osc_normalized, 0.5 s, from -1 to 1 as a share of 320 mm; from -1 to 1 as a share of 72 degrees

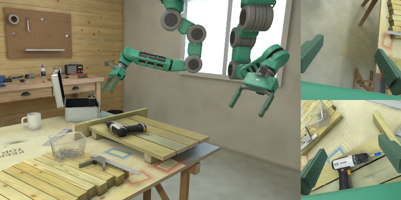R 289 -448 301, 62 -7 -78, -32 -93 -17, 104. L 326 354 346, 65 -14 -75, -10 -99 9, 104. Base. Camera 1276 690 571, -75 -62 -21, -64 77 3

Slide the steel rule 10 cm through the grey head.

[0.000, 0.000, 0.000, 0.000, 0.000, 0.000, -1.00, 0.000, 0.000, 0.000, 0.000, 0.000, 0.000, -1.00, -0.017, -0.080, 0.160]
